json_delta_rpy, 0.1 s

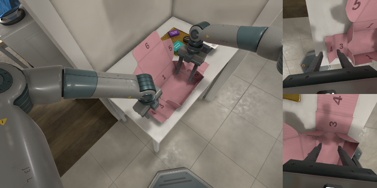R 736 -122 856, -16 17 -97, -75 -67 1, 70. L 543 96 891, 6 -7 -100, 66 -74 10, 60. Base. Camera 288 115 1539, 48 2 -88, -14 -99 -10

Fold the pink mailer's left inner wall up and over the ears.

{"right": {"position": {"x": -0.5, "y": 0.4, "z": -7.9}}, "left": {"position": {"x": 0.5, "y": -1.0, "z": -5.9}, "rotation": {"roll": -1.2, "pitch": -0.9, "yaw": 0.0}}}
